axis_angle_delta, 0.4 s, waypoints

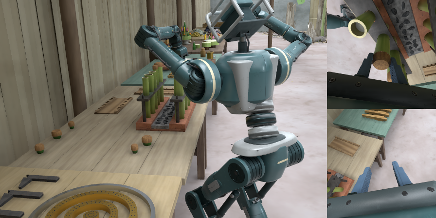R 482 -427 1139, 70 -20 -68, -21 -98 6, 50. L 459 10 1004, 0 -26 -97, 100 2 -1, 38. Base. Camera -1023 1050 1350, 81 -50 -30, -53 -84 -5

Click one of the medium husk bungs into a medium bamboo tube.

right position: 0.1 0.0 0.0; rotation: 0.12 0.99 -0.10 0.1
left position: 0.0 0.0 0.0; gripper: 5.8
base: 0.0 0.0 0.0
